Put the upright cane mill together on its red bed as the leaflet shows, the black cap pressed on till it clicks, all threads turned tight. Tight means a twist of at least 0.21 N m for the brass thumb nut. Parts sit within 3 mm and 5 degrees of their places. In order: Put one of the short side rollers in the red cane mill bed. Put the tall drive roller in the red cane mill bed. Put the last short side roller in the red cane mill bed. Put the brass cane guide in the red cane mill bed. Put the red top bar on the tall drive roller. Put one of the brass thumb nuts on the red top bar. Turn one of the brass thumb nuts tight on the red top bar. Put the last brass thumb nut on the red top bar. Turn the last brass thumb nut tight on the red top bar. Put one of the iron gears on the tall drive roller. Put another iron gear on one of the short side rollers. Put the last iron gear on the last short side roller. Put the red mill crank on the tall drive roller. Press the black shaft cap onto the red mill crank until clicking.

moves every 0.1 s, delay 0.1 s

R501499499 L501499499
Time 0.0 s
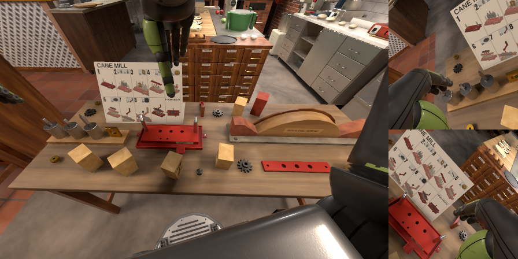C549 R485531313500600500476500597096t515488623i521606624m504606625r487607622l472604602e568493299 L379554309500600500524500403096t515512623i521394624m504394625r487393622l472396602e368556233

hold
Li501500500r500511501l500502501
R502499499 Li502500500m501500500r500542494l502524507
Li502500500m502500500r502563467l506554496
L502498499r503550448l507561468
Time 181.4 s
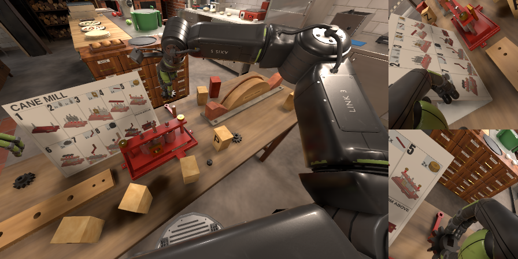C549 R471572361500600501447499585020t515528624i524563625m506563625r490543556l478542551e561525322 L355586295500600500422500438044t515483624i523424625m506424625r490460566l479461559e367552219

R482499449499483500500 L460512489499487501500
R482499450499484500500 L470525492500491501500
R486505460499487500500e491497499 L481536494500495501500
R492514475500492500500 L492543497e500506500
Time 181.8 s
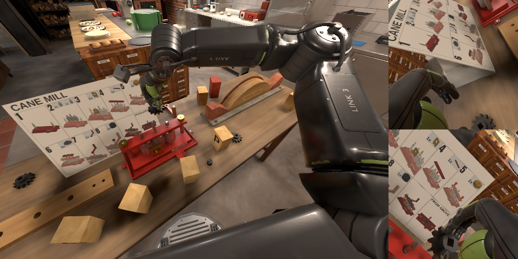C549 R463572339500600501428500569020t515528624i524563625m506563625r490543556l478542551e559524322 L337592291500600500435500424044t515483624i523424625m506424625r490460566l479461559e367553220

R498515489500497500500 L499541499
R500507496 L501533499
L502521499
L501507499
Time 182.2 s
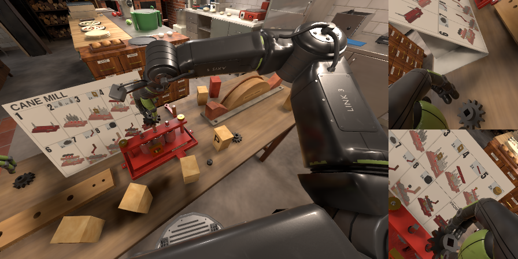C549 R461577332500600501423500564020t515528624i524563625m506563625r490543556l478542551e558525322 L335610291500600499436500423044t515483624i523424625m506424625r490460566l479461559e367555221

L501500499
hold
hold
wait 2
L502497499
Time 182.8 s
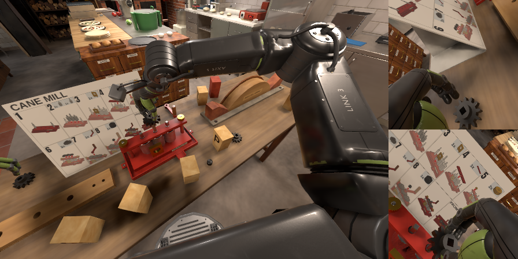C549 R461577332500600501423500564020t515528624i524563625m506563625r490543556l478542551e558525322 L335612291500600500436500423044t515483624i523424625m506424625r490460566l479461559e367556221

hold
hold
R501499499500499500500 L501500500
R500501500500498501500 L503506506
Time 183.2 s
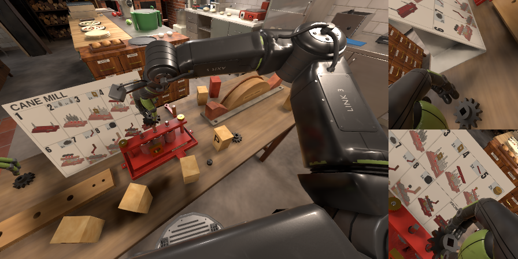C549 R461577332500600501423500564020t515528624i524563625m506563625r490543556l478542551e558525322 L335612291500600500436500423044t515483624i523424625m506424625r490460566l479461559e367556221

R499504502 L506514511
R500505502500499501500 L506520508
R500506500 L503521502
R501505499 L501513499
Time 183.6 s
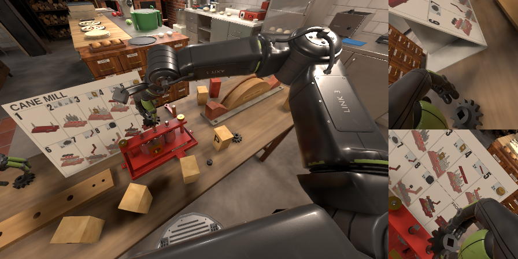C549 R460579333499600500422499562020t515528624i524563625m506563625r490543556l478542551e558526322 L336619294500600500436500423044t515483624i523424625m506424625r490460566l479461559e367558223

R501505498 L501503498500500501500
R502505499
R502505499
R501503500
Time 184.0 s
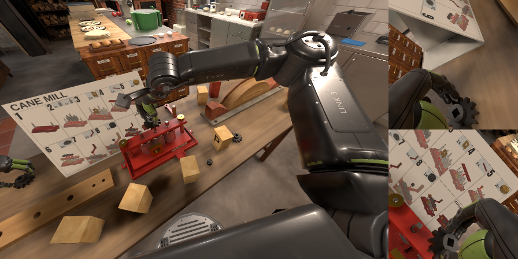C549 R460582333499600501422499562020t515528624i524563625m506563625r490543556l478542551e557528323 L336621294499600500436499423044t515483624i523424625m506424625r490460566l479461559e367559224

L501499500
hold
hold
Lt500495500i500505500m500505500
hold
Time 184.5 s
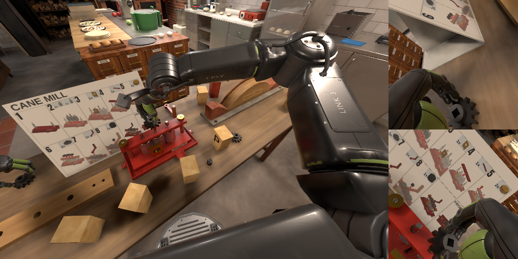C549 R460582333499600501422499562020t515527625i524562625m506563625r490543556l478542551e557528323 L336621294499600500436499423044t515483624i523424625m506424625r490460566l479461559e367559225

Li500505500m500505500
Lt500496500i500499500m500505500
Lm500505500
Lt500497500m500505500
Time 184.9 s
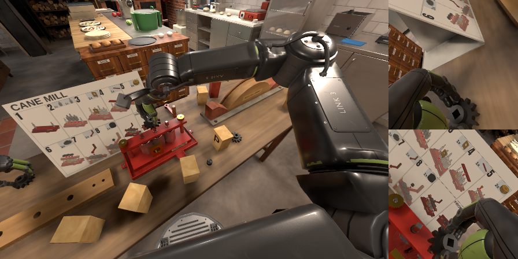C549 R460582333499600501422499562020t515527625i524562625m506563625r490543556l478542551e557528323 L336621294500600500436499423033t515477624i523428625m506431625r490460566l479461559e367559225

Lt500497500m500505500
Lt499496500m500505500
Lm500505500
Lt500499500i500501500m500501500
Lt501492498i500505499m500504498r500499498l500500499
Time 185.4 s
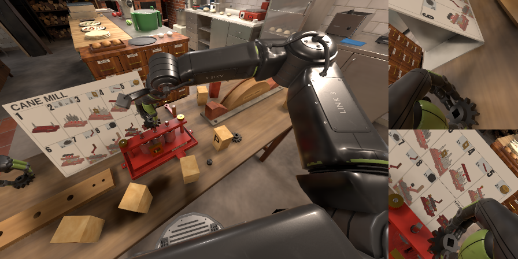C549 R460582333499600501422499562020t515527625i524562625m506563625r490543556l478542551e557528323 L336621294499600500436499423028t515475625i523426625m506437626r490460566l479461559e367559225

Lt501485496i500508499m500506497r500500497l500500497
Lt501483495i499507498m500508496
R502500500 Li499506499m500510496r500500497l501499497
R502498500 Lt500486496m500511496r500500497
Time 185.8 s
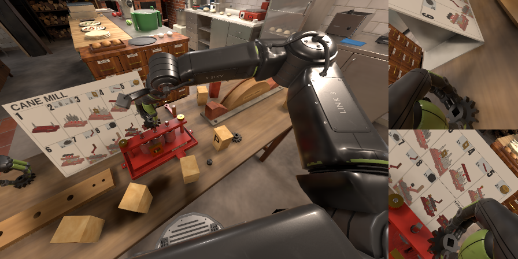C549 R460582333499600501422499562020t515527625i524562625m506563625r490543556l478542551e557528323 L336621294499600500436499423021t516471624i523434624m506436625r490460563l479461557e367559225

Li500503500r500500497l501499498
R501500501 Lr500500497l500500498
R501500500500501500500
R500500499500502500500 Lr500499497l500500498
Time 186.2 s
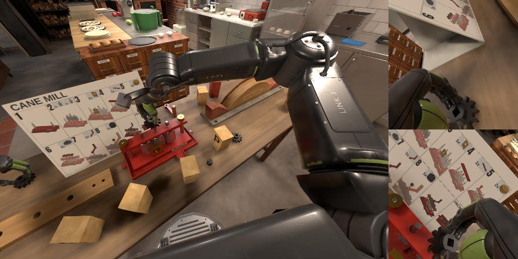C549 R460582333499600501422499562020t515527625i524562625m506563625r490543556l478542551e557528323 L336621294499600500436499423021t517471624i523435624m507436625r490460560l479460554e367559224

R500500498500503500500
R501500497t502519494i498493498m500491496
Lt499486496r500499498l500499499
R503500498500499500500
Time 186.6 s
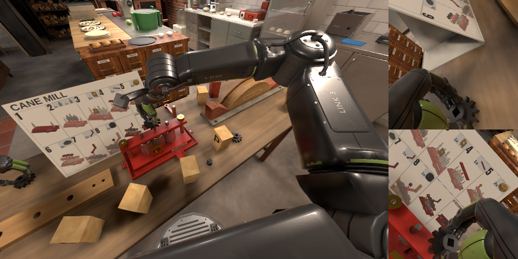C549 R460582333499600501424499565020t514528624i524563625m506563625r490543556l478542551e557528323 L336621294500600500436499423021t517472624i523435624m507436625r490459557l479460552e367559224

R503500499500497500500
R503500500500496500500 Lr500498499
hold
R503500500500498500500
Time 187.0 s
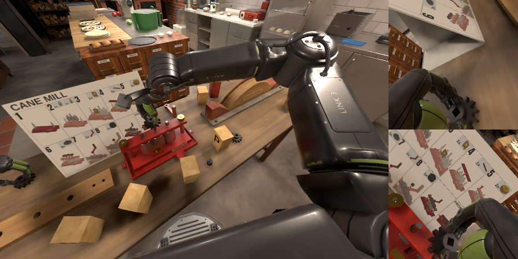C549 R460582333499600501421499561020t516528624i523564625m506563625r490543556l478542551e558528323 L336621294500600500436499423021t517471624i523435624m507436625r490457556l478459551e368559224

R502500501500499500500t501517495
R501500501500501500500
R501501499500502500500
R501502499500502500500
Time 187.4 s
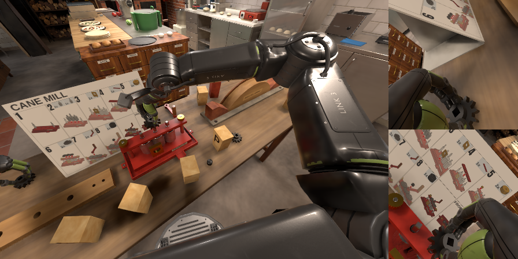C549 R460582333499600501421499561020t516528624i523564625m506563625r490543556l478542551e558528323 L336621294499600500436499423021t517471624i523435624m507436625r490457556l478459551e367559224

hold
Lt498486496m499511496
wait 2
R502496499
R502490499
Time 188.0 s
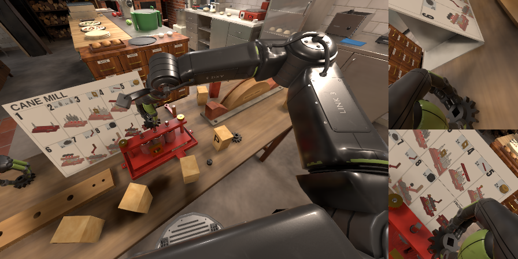C549 R460582333499600501422499562020t516528624i523564625m506563625r490543556l478542551e557528323 L336621294500600500436499423021t516472624i523435624m506436625r490457556l478459551e367559224

R501485499
R501484499t500517495
R501489499500500500500
hold
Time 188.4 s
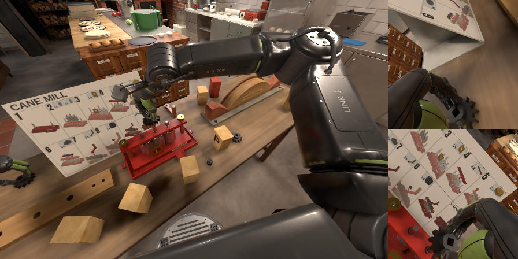C549 R460577333499600501422499562020t516528624i523564625m506563625r490543556l478542551e558526322 L336621294500600500436499423021t516472624i523435624m506436625r490457556l478459551e367559224

hold
hold
R501502500500499501500
R501505500499498501500
R502506500
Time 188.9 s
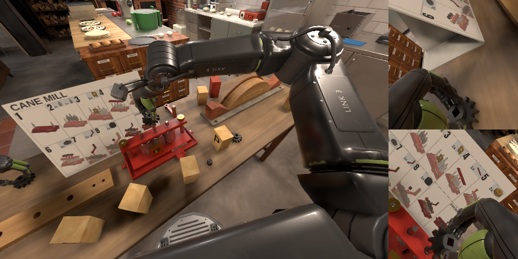C549 R460577333499600500422499562020t515528624i523564625m506563625r490543556l478542551e558526322 L336621294500600500436499423021t516472624i523435624m506436625r490457556l478459551e367559224

R502505500
R501505499
R501506499
R501506499
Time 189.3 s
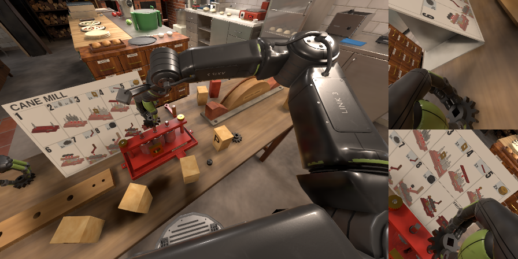C549 R460580333499600499421499561020t515528624i523564625m506563625r490543556l478542551e558528323 L336621294499600500436499423021t516472624i523435624m506436625r490457556l478459551e367559224

R501505499
hold
hold
R502500499 Lt497486496
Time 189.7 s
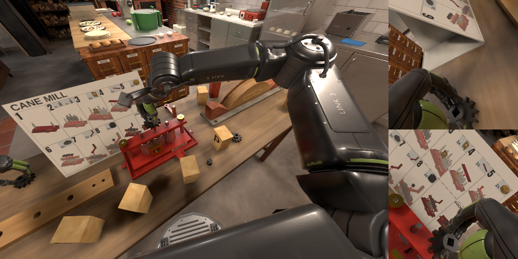C549 R460582333498600500421499561020t515528624i523563625m506563625r490543556l478542551e558529324 L336621294499600500436499423021t516472624i523435624m506436626r490457556l478459551e367559224

R502498499500499500500t499517495
R502499500
R502500500500499501500
R501500500500500500500
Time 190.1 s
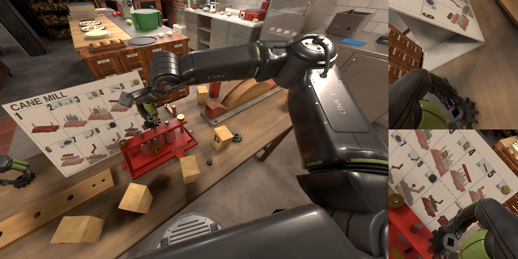C549 R460582333498600500420499560020t515528624i523563625m506563625r490543556l478542551e559529323 L336621294500600500436499423021t515472624i523435624m506436626r490457556l478459551e367559224

R500500499500502500500
R500500498500503500500
hold
R501500497
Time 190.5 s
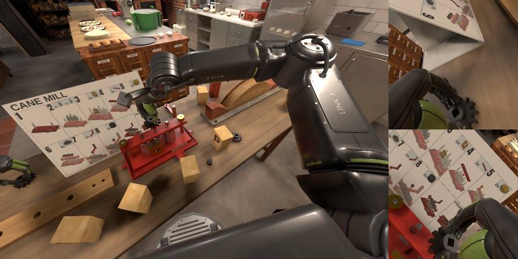C549 R460582333498600499422499562020t514528624i523563625m506563625r490543556l478542551e558529323 L336621294499600500436499423021t515472624i523435624m506436626r490457556l478459551e367559224

R503500497500499500500
R504500498500498500500
R504500499500497500500 Lt500486496
R503501501500497500500t502517495
